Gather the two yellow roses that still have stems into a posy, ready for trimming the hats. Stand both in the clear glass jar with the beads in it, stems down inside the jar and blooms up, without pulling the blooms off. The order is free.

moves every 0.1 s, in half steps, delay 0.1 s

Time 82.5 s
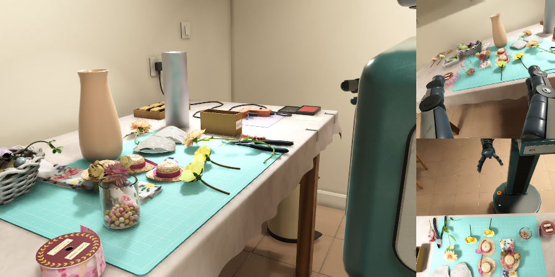C517 R553522380411513544546526585106t500437622i510562623m490562623e609457358

R498500500
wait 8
R494500501500500498500t500501500i500499500m500499500
R482508509498500491500t500509500i500491500m500491500
R465516519493502484500t500512500i500488500m500488500
R451524529491502476500t500511500i500489500m500489500
R442530535490502471500t500509499i500490499m500490499
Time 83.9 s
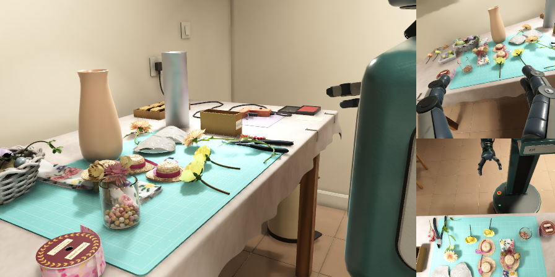C517 R548524384413522544548524584092t500446623i510553624m490553624e605455361

R437532538488502469500t500507499i500489497m500489497
R435532538486502467500t500506500i500489494m500489494
R435532538486504467500t500506498i500487488m500487488
R435534538488504467500t500507495i500488488m500488488
R437534538488502467500t500507493i500489491m500489491e371480521
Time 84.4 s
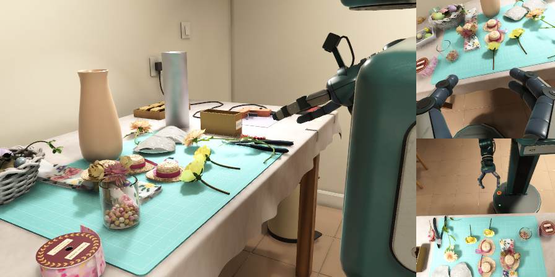C517 R531534394425552540556519581064t500457622i510534615m490534615e579448373

R437532538488502467500t500509490i500490496m500490496e373484513
R435532538488504467500t500511490i500491499m500491499
R435532540488504467500t500509493i500495500m500495500
R437532540488502467500t500507496i500495500m500495500
R437532538488502467500t500505499i500495500m500495500
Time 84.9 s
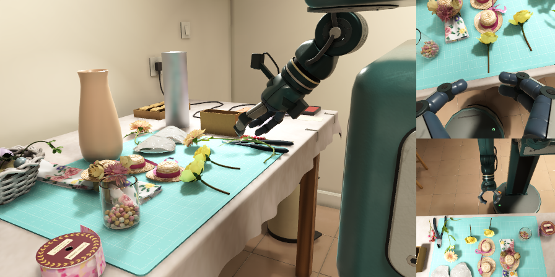C517 R514544405445577533562511578037t500471609i510522609m490522609e545444378

R439532537488504467500t500505500
R442530535490504469500t500509500
R451524531493502474500t500508499i500498499m500498499
R465518523494502480500t500503500i500499500m500499500
R483508513496502489500t500501499i500498499m500498499
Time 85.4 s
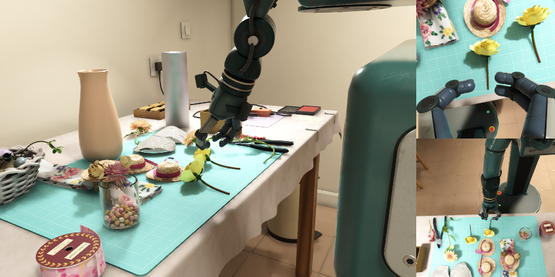C517 R500552414467591526565502576023t500480608i510517609m490517609e521447379

R495502503t500505497i500494497m500494497
Rt500501500i500499500m500499500
Ri500502501m500502501
hold
hold
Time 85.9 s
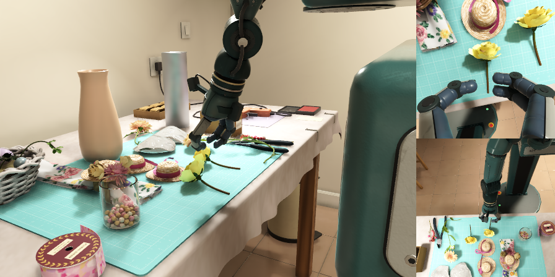C517 R497554416472593524565500576019t500482608i510516609m490516609e518448380

R502498498
hold
hold
R502518498498498498500t500501500i500499500m500499500
R502540498497498495500
R500556500495498495500t500503499i500498499m500498499
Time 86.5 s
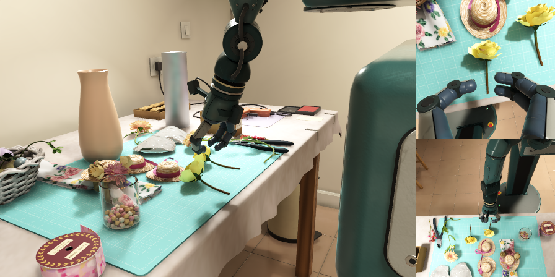C517 R497557416473593523565500576021t500482608i510517609m490517609e518449381

R500564502495500493500t500500501i500499500m500499500
R495562505497500495500t500502499i500498499m500498499
R493552507t500503499i500497499m500497499
R493536507t500501500i500500501m500500501
R495522503500500500500t500499501i500501501m500501501
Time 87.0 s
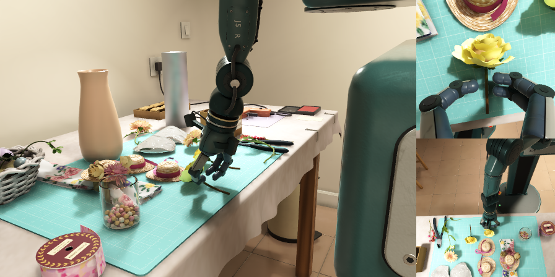C517 R496573417476595520564500577015t500485607i510514608m490514608e515464386

R498510502
hold
hold
Rt500504500i500496500m500496500
Rt500505500i500495500m500495500
Rt500505500i500495500m500495500
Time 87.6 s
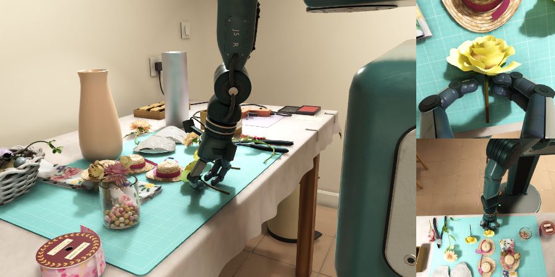C517 R495575418476595520564500577017t500484608i510515609m490515609e514467387

Rt500504500i500495500m500495500
Rt500503500i500495500m500495500
Rt500503500i500495500m500495500
Rt500503500i500495500m500495500
Rt500504500i500495500m500495500
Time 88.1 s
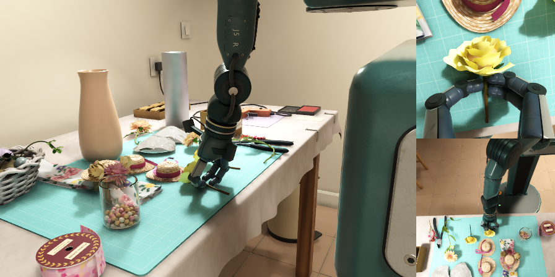C517 R495575418476595520564500577003t500490608i510508609m490508609e514467387

Rt500500499i500499499m500499499
R500500498t500502498i500498498m500498498
Rt500504496i500497497m500497497
hold
Rt500505497i500496498m500496498
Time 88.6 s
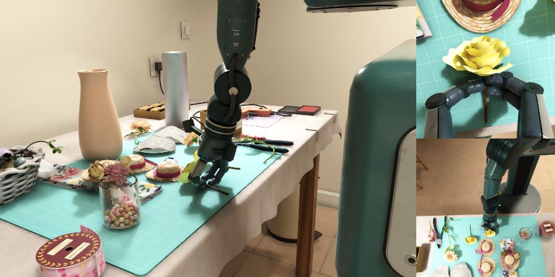C517 R495575418476595520564500577000t500491608i510506609m490506609e514467387

Rt500504499i500497499
Rt500502499i500498499m500497499
hold
hold
R502472498505498505500
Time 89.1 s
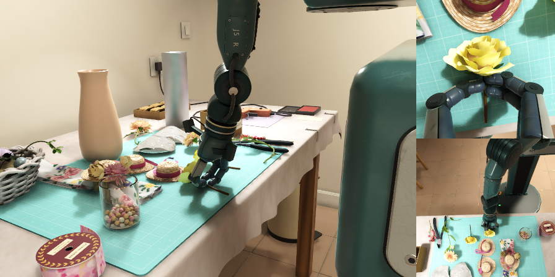C517 R495575418476595520564500577000t500492608i510506609m490506609e514467387

R501442496510494512500
R497426487514492519500
R490420480519490526500t500504498i500497498e521446466
R481426472521488529500i500496498m500497498e519452467
R477436465521488529500t500505497m500496498e515464466
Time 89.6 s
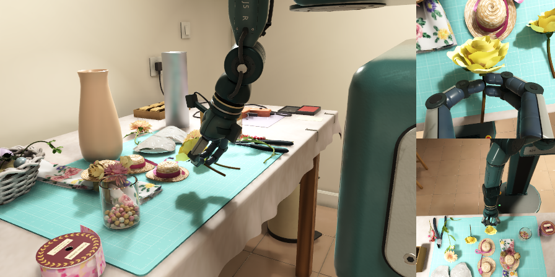C517 R494560415462588528560500580000t500491608i510505609m490505609e518456380

R472442460521488529500e512474472
R470446459521488529500i500496498e511482478
R468452459521488529500e508490481
R466456458521488529500e505498485
R462464458521488529500e500512488
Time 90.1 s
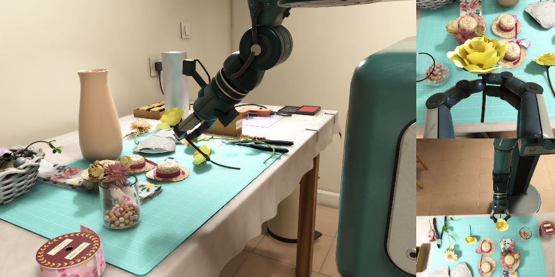C517 R485544405438568539551498586000t500492608i510505609m490505609e521449372

R459474459521488529500
R453484460520488531500
R449492459520486531500
R447500459521486529500
R447504461521488529500
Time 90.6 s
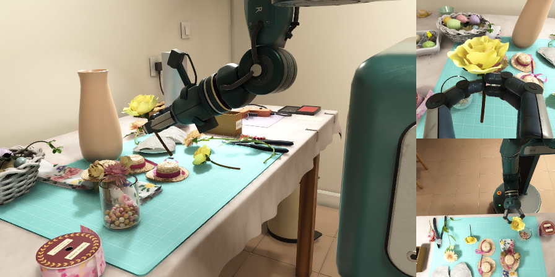C517 R472537394418540541542493590000t500492608i510505609m490505609e519457371

R447504461521490529500
R446504463521490529500
R453504468518490524500
R466502475512492519500
R483500484506496509500
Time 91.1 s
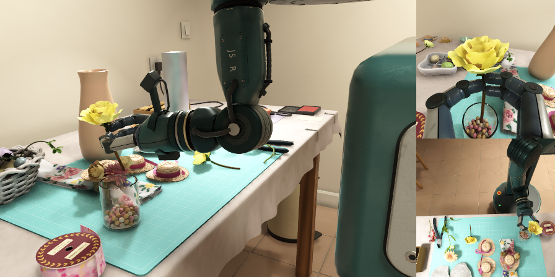C517 R457538384408511537535485592000t500491608i510505609m490505609e509474369

hold
hold
hold
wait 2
R502500502
hold
